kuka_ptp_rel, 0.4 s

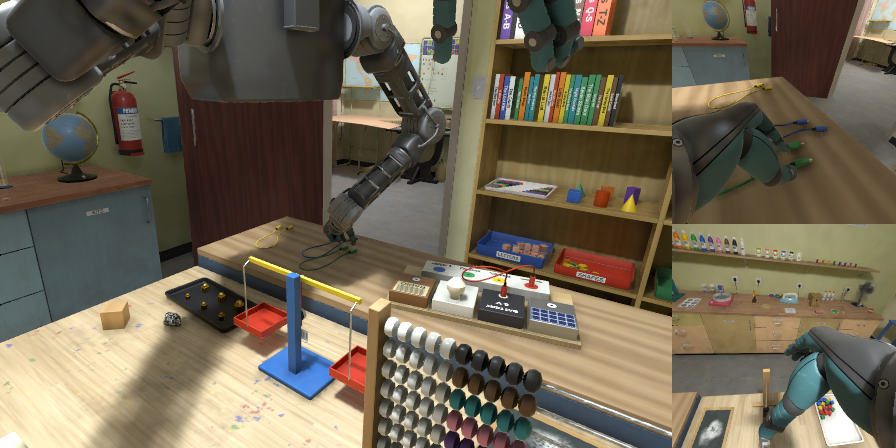R joints 59 46 -36 105 -123 82 -120, 616 -205 565, 10 44 -89, 98 -19 1, 96, tips 15 -12 123, 21 106 124, 4 106 125, -13 107 122. L joints 6 51 -97 110 -139 90 98, -76 319 59, -3 59 -81, 100 4 0, 13, tips 15 -27 124, 15 -66 125, 7 -44 74, -10 -40 66. Torso joints 571. Base. Camera 801 -549 539, -69 64 -33, 68 74 2

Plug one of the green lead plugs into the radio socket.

R: PTP_REL {A1 -0.02, A2 0.04, A3 0.01, A4 0.05, A5 0.02, A6 0.02, A7 0.01}
L: PTP_REL {A1 -0.31, A2 -0.14, A3 -0.22, A4 -0.76, A5 -0.30, A6 -0.49, A7 -0.08}
L: GRIP(12.9)
